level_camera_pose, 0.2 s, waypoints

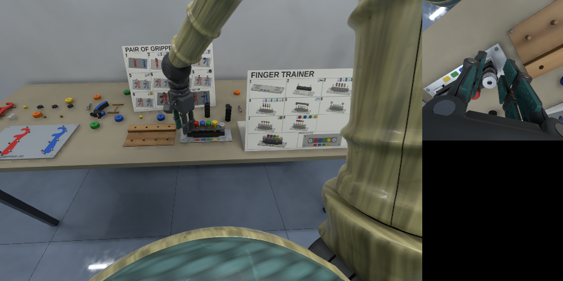R -104 432 501, -1 100 1, -71 -1 71, 31. Base. Head -17 46. Camera 511, 0 72 70, 100 0 0
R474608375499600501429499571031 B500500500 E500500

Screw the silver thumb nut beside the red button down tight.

R475608375499600501422499562023
